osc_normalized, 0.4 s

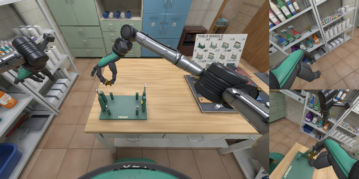R 446 123 251, -23 1 -97, 2 100 0, 23, tips 21 30 125, 23 68 126, 3 67 124, -15 134 108, -39 124 85. L 452 419 255, 24 6 -97, -10 -99 -9, 33, tips 19 -24 125, 21 -72 125, 4 -73 125, -16 -134 108, -39 -123 85. Base. Head 0 46. Camera 103 1 580, 66 0 -75, 0 -100 0

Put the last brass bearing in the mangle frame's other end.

[0.000, 0.000, 0.000, 0.000, 0.000, 0.000, 0.84, 0.000, 0.000, 0.000, 0.000, 0.000, 0.000, 0.000, 0.000, 0.000, 0.000, 0.000, 0.000, 0.000, 0.000, 0.000, 0.000, 0.000, 0.000, 0.000, 0.000, 0.000, 0.30, 0.000, 0.000, 0.000, 0.000, 0.000, 0.000, 0.000, 0.000, 0.000, 0.000, 0.000, 0.000, 0.000, 0.000, 0.000, 0.002, 0.344, 0.001, 0.000, 0.000]
